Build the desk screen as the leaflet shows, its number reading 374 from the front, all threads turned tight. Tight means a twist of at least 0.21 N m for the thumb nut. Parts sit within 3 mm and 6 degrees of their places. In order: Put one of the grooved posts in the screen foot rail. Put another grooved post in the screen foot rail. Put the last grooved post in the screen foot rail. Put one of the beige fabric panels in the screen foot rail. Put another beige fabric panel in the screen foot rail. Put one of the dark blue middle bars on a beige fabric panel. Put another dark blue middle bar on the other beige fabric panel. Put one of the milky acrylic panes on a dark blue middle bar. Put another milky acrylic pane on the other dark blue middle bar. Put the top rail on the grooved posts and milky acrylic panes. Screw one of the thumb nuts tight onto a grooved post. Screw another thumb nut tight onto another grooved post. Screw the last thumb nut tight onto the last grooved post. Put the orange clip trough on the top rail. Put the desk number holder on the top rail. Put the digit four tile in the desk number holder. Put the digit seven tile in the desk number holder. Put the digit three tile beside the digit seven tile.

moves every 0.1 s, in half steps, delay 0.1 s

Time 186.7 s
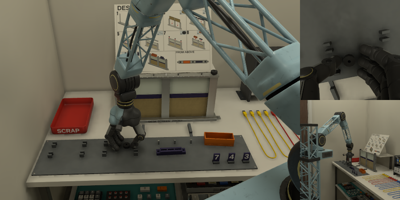C532 R471689474496600502403496524035t500470676i530528678m500528678r470528678e511523422

Rt500502500i500498500m500499500r500499500
Rt500505500i500495500m500496500r500495500
Rt500509500i500491500m500492500r500492500
Rt500510500i500495500m500490500r500490500
Rt500505500i500495500m500496500r500496500
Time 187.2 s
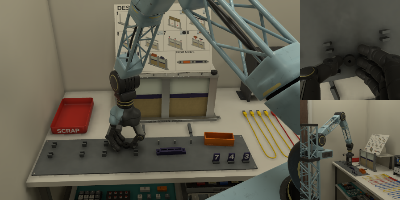C532 R471689474496600502403496524026t500474676i530522678m500524678r470523678e511523422

Rt500499500i500496500m500501500r500496500
Rt500503499i500499500m500498499r500501500
Rt500507497i500498499m500495498r500499499
Rt500511496i500497498m500493498r500497498
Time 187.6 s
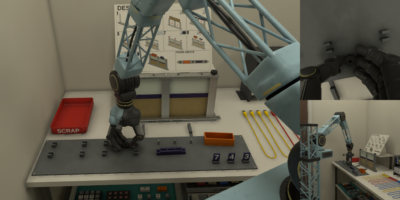C532 R471689474496600502403496524025t500476676i530519678m500524678r470519678e511523422

Rt500510497r500497499
R500500500m500492498
R500488500500502500500t500506498
R500472500500504500500t500506498m500490497
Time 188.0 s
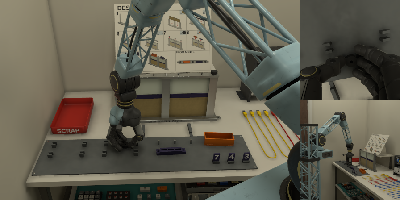C532 R471688474496600502403496524022t500479675i530516676m500525679r470517677e511523422

R502450499501512502500i500499500r500499500
R503432501501520502500
R505416502501528502500
R507404506502534499500
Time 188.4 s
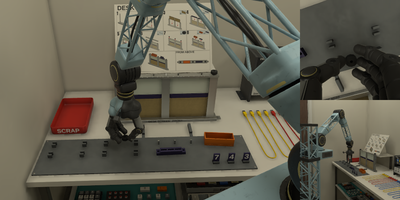C532 R471677474495600503406494534022t500479675i530516676m500525679r470516677e513517418

R513396510502538499500
R516394513501538502500
R524396520501538502500
R529398527500536500500
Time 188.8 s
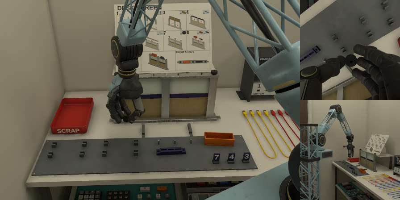C532 R474656477494600506419492558022t500479675i530515676m500525679r470516677e517504407

R534404534500536500500e518462460
R543412541500538500500
R550420548500538500500
R559430558503538501500
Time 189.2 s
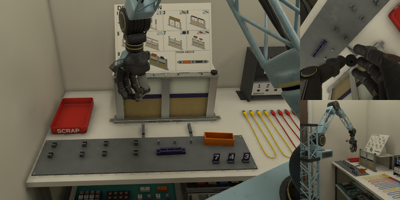C532 R482636484495600507437492577022t500479675i530515676m500525679r470516677e522495398

R566446566503538501500
R569458571500538500500
R571474577500538500500
R572488578503538501500
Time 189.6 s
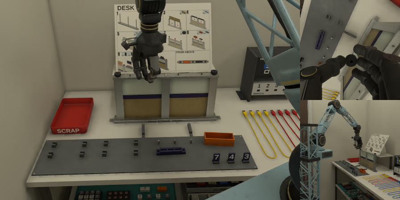C532 R496625498497600509461491592022t500479675i530515676m500525679r470516677e527493399

R567502578503536501500m500489497
R561514579503534501500
R543522573503530501500
R527526560502524499500
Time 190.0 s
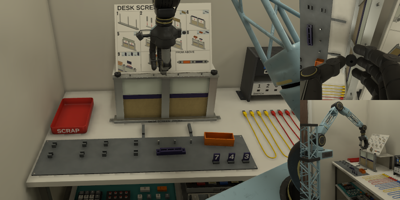C532 R510627516498599511488489599022t500479675i530515676m500525679r470516677e528500410

R515522541502518499500
R505518528503512501500
R502508514
R502502504
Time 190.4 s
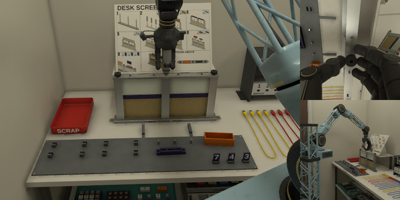C532 R512630523499599512498488599022t500479675i530515676m500525679r470516677e526505415

hold
hold
R502500499
R502504499
R501508497
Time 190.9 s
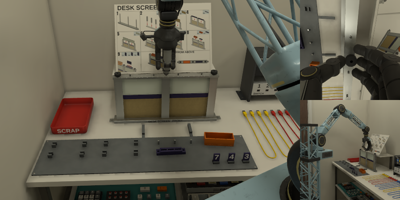C532 R512630523499599512498488599022t500479675i530515676m500525679r470516677e527505415

R501510497t500505499m500488496
R500510500
R500508500
R500506500
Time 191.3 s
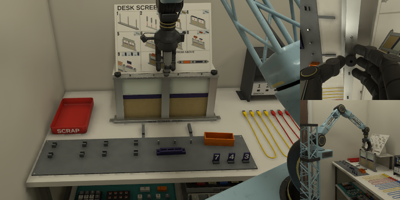C532 R512632523499599512498488599022t500478676i530515676m500524678r470516677e526506416

hold
hold
R500500500
hold
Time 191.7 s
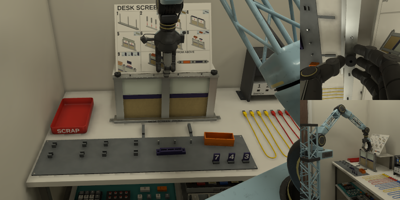C532 R512633523499599512498488599022t500479676i530515676m500524678r470516677e526506416

Rt500503499m500494498
R499502498t500499500m500499500
R494502500497500499500i500501500m500501500r500501500
R482502503491500499500t500499500
R469504504487500499500t500499500i500502500m500501500r500502500
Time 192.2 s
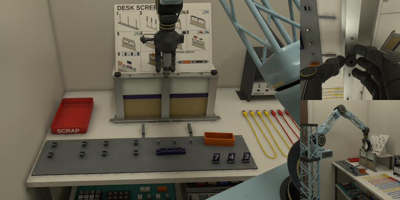C532 R512633523499599511498489599025t500477676i530516676m500526679r470516677e526506416

R464506506485500500500t500498500i500502500r500502500
R460504497487500499500t500494500i500507500m500505500r500507500
R456502477t500493500i500510501m500506499r500510500e476510495
R486500471t500494500m500504499r500509500e489490483
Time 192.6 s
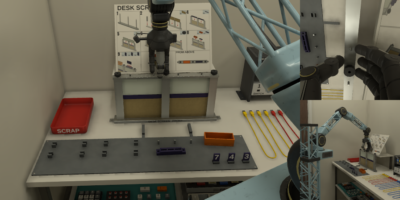C532 R505634523500600501498499600030t500474676i530520676m500528679r470524678e523512421

R548498480t500496500i500506501m500501500r500505500e518478490
R602500496m500498500e544474501
R624500500i500502501r500494499e553476508
R583500513m500493499r500495500e537496517
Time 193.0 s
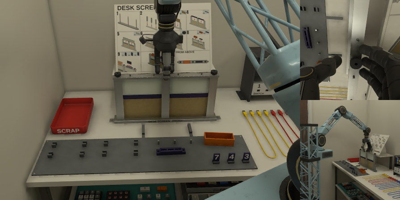C532 R515634520500600501497499600042t500470676i530527677m500535679r470533678e525509419

R517500541r500496500e506526530
R451502549i500494499e477544529
R408502530e460538512
R404500488i500499500e456516488
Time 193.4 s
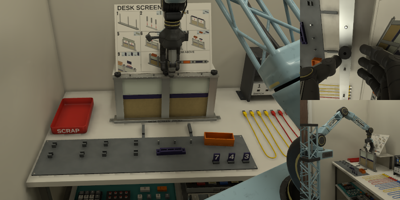C532 R516634527500600500498500600038t500467676i530529678m500529678r470529678e528513424

R415498457t500506499
R473500451
R548496469
R601498493i500501500
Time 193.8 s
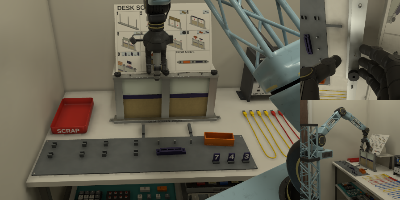C532 R503634520500600501497499600036t500469676i530528678m500528678r470535679e521512419

R622502501r500491498
R586500514
R517498541i500496499r500499500
R451502549i500493499
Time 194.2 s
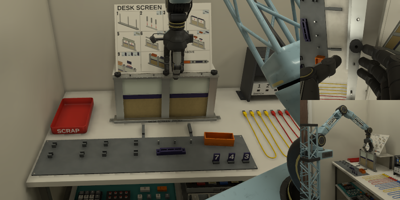C532 R522634522500600501498499600036t500469676i530532679m500529678r470528678e530508421

R410504529i500498499
R407500489i500499500
R415498457t500506499e457488464
R473500451e480472463
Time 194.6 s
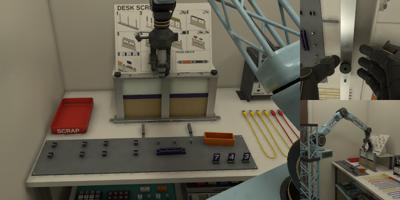C532 R503634523500600500498500600037t500468676i530528678m500529678r470529678e522514421

R548498469e518470482
R604498494e546472500
R624502500r500490498e553476508
R586500514r500496499e537494517
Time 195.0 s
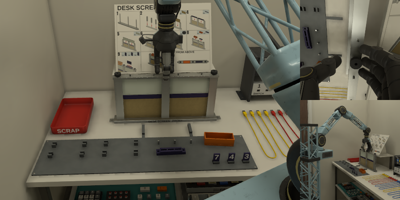C532 R518634520500600501497499600039t500469676i530532679m500532679r470530678e528508420

R517500541i500496499r500499500e508526529
R451502549i500493498e479544528
R410502529i500498499e460540512
R407498489e456516488
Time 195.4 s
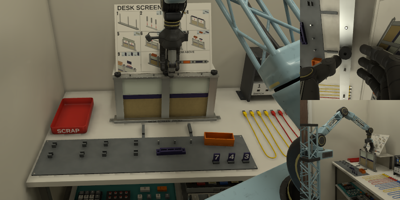C532 R515635527500600500498500600038t500467676i530528678m500529678r470528678e528513424

R418498458e462486466
R473502451e487470464
R548496469e521468483
R601498493e543472499
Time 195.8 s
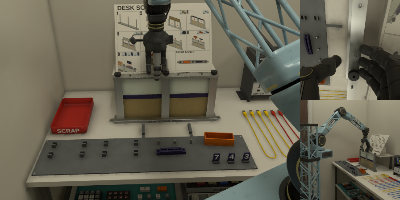C532 R503634520500600501497499600036t500469676i530528678m500528678r470535679e521512419

R624502500r500490498e553476508
R588500513r500496499e537496517
R520498542i500496500r500499500e508526529
R451502549i500493499e479544528
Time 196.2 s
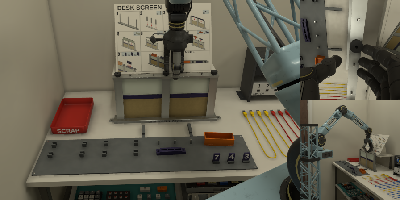C532 R521634524500600501498499600036t500469676i530530678m500529678r470528678e530510422

R410502529i500498500e460538514
R407500489e456516488
R416498459
R473502451
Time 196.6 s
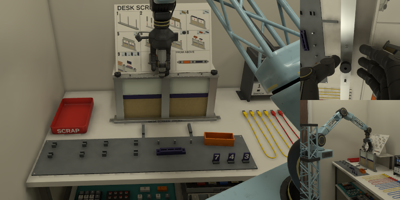C532 R505634525500600500498500600037t500468676i530528678m500529678r470529678e524515423

R548496469
R601498493
R624502500r500490498
R588500513498502501500r500496499
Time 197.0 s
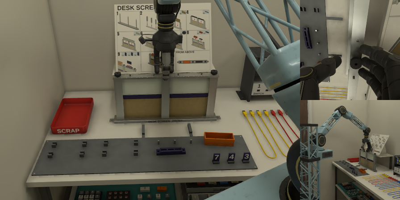C532 R517634520500600501497499600040t500469676i530532679m500532679r470529678e528508420

R520498542
R451502549i500493499
R410504529i500498500r500501500
R404500488
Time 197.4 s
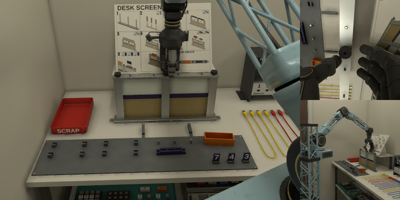C532 R515635527500600500498500600038t500467676i530528678m500529678r470528678e529512424

R418498458e457488464
R473500451
R548496469
R604498494
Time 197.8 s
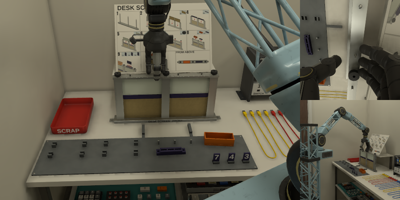C532 R503634520500600501497499600036t500469676i530528678m500528678r470535679e521512419

R624502502r500490498
R588500513
R519500540r500498500
R451502549i500493498
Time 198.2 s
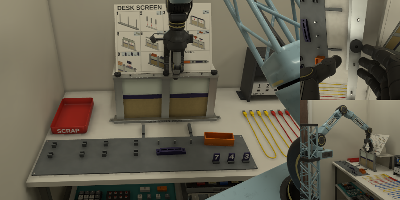C532 R522634522499600501497499600036t500469676i530532679m500529678r470528678e530508421

R410502529i500498499r500501500
R418498506
R451498503
R488502503
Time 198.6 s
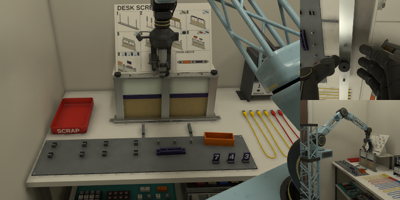C532 R507634527500600501497499600037t500467676i530528678m500528678r470529678e525515424

hold
hold
hold
R480500472
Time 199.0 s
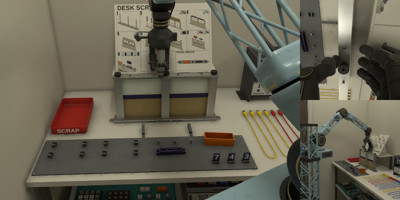C532 R506634527500600501498499600036t500469676i530528678m500528678r470529678e524515424

R469500446502500499500
R509498453
R573500483e526474489
R617502501r500493499e544480506
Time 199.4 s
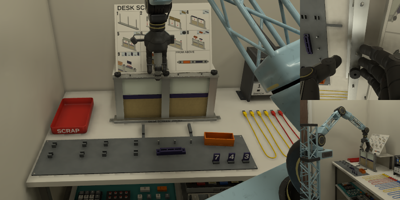C532 R509634520500600502497498600036t500469676i530528678m500529678r470535679e524509419

R611500506r500492499e546486511
R550498527498502501500m500493499r500497500e523510523
R488500548i500493499r500499500
R426502542r500501500
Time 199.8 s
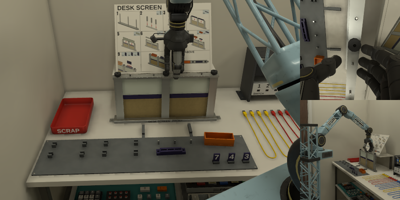C532 R521634524499600501498499600036t500469676i530530678m500529678r470528678e530508421

R402502510
R408498471
R434500452t500506499
R509500459t500502500
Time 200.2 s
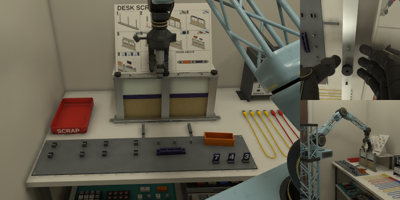C532 R504635523500600501498499600036t500468676i530528678m500528678r470529678e523514422

R577496483
R617500499r500494499
R610500504m500499500r500493499
R555500527m500492498r500498500
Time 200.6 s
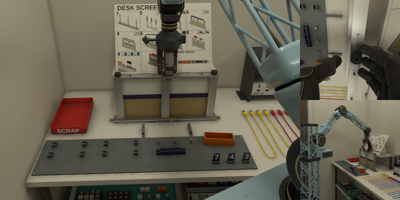C532 R519634521499600502497498600038t500469676i530535679m500531679r470529678e530507420

R488500548e487540531
R424502542m500499500e461546521
R407502515499498498500
R449496491503492501500
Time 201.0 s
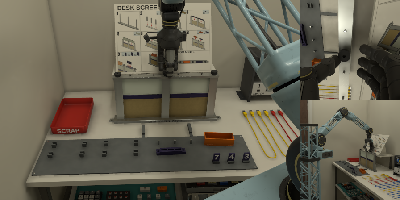C532 R514635527500600500498500600040t500464677i530529678m500528678r470528678e527513424

R500498485503482501500t500507498
R530500483503476501500t500503499
R525498487503472501500
R508500492503468501500
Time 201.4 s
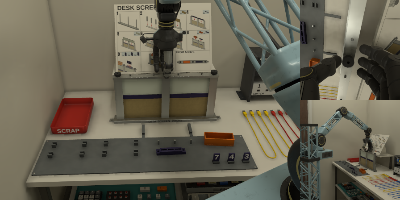C532 R512634524499600502484498599035t500469676i530528678m500528678r470528678e527512422

R502500495505466502500
R504500498505468502500
R503498497505468502500
R503500497504468500500
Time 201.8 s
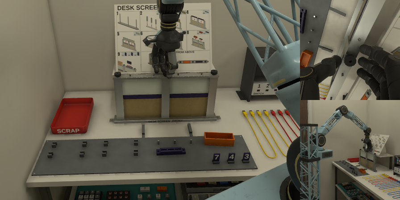C532 R513634523498600505461494592035t500469676i530528678m500528678r470528678e531508421

R503500497504470500500
R502498499503482501500
hold
hold
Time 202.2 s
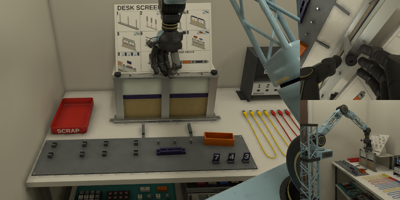C532 R513634523496600507446492584035t500469676i530528678m500528678r470528678e534506421

R500500500500500500500
Rt500502500i500498500m500498500r500498500
Rt500505500i500495500m500494500r500495500
Ri500495500r500495500
Rt500505500i500495500m500494500r500495500
Rt500505500i500495500m500500499r500495500
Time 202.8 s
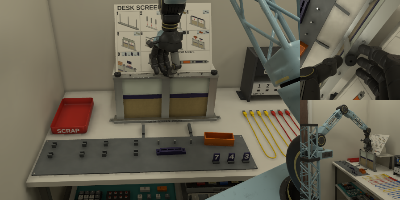C532 R513634523496600507446492584028t500473676i530524678m500525679r470524678e534506421

Rt500505500i500495500r500495500
Rt500505500i500495500r500495500
Rt500499500i500495500r500495500
Rt500499500i500495500r500495500
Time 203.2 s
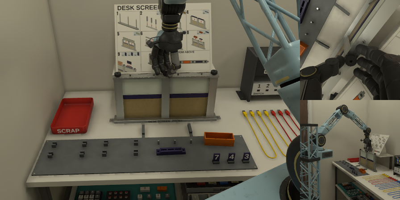C532 R513634523496600507446492584025t500477676i530519678m500526678r470519678e534506421

Ri500494500r500495500
Ri500494500r500494500
Ri500494500r500494500
Ri500494500r500494500
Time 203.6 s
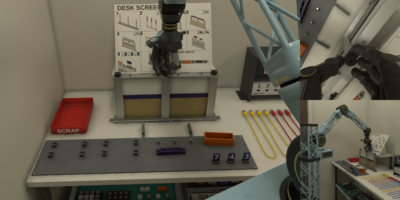C532 R513634523496600507446492584026t500476676i530513678m500526678r470514678e534506421

Rt500501500i500499500r500499500
Rt500512495i500495497m500494498r500496497
Rt500523491i500491495m500488497r500491495
Rt500529486i500487493m500484495r500487493
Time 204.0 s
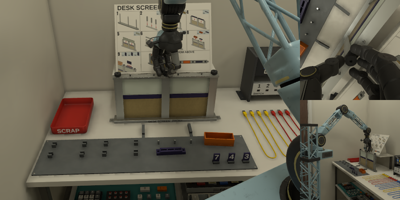C532 R513634523496600507446492584025t500477676i530508678m500526678r470509678e534506421

R500498500500504500500m500483495
R498498501500510500500t500525488i500493497m500480494r500493497
R496498502500518500500m500479493
R496498500500524500500m500478493r500498500
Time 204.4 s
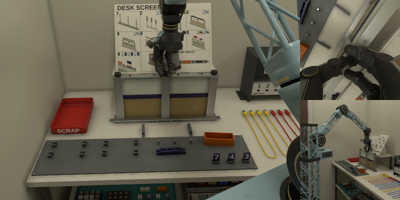C532 R514634522496600507449492586021t500483674i530496671m500528678r470497671e534506421

R496498502500530500500
R496498502500534500500t500522489m500476492
R494500502500536500500
R495500504502538499500t500521490
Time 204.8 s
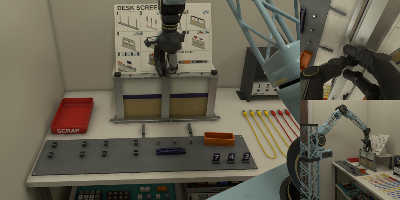C532 R513634522497600507467492594020t500485674i530495671m500528678r470495671e531506419

R495502504502538499500
R495502504500536500500
R497502503500528500500e479508496
R497500503500520500500
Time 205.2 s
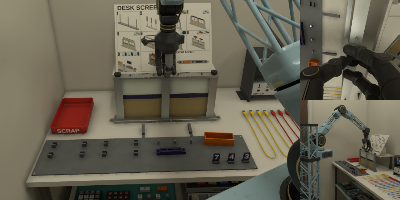C532 R513634522499600508492492599020t500485674i530495671m500528678r470495671e527507418

R497500503500516500500
R498502505500514500500
R498502505502514499500
R500500500500500500500
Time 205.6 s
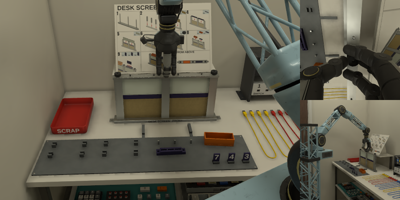C532 R513634522500600507503493600020t500485673i530495671m500529679r470495671e524508417

hold
Rt500519491i500499500m500473490r500499500
hold
hold
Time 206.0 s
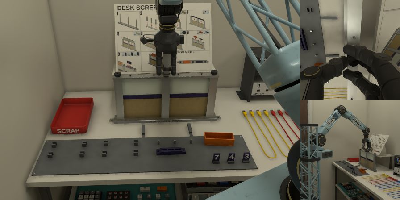C532 R513634521500600507502493600020t500486673i530494671m500529679r470495671e525508417

Rt500516493m500477493
R499498503t500507497m500490497
Rt500499500i500501500m500500501r500501500
R501494502m500501500
R501480502i500502500m500501500r500502500
R502466499t500500499i500502500m500501499r500502500
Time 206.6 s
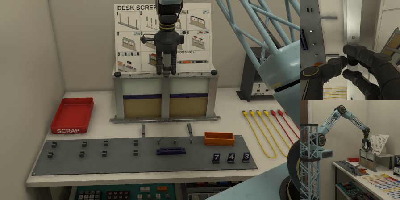C532 R513633522500600507502493600023t500484674i530495671m500531679r470495671e525507417

R511462491t500498500i500504501m500502500r500504501
R525470483t500492501i500516504m500505499r500516504
R547486472t500487502i500525506m500507500r500525506
R566504460498502501500t500485502i500523505m500509499r500523505
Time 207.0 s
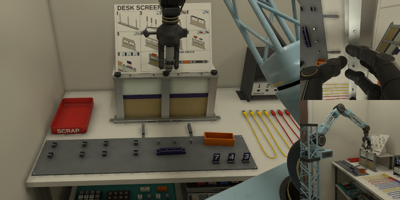C532 R516627519500600508503492600029t500480674i530503673m500533679r470503674e527503414

R577520451t500484501i500523503m500510499r500523503
R582534446t500485501i500520502m500511500r500520502
R580546447499502498500t500486501i500519501m500512500r500519501
R576554449t500491500m500508500
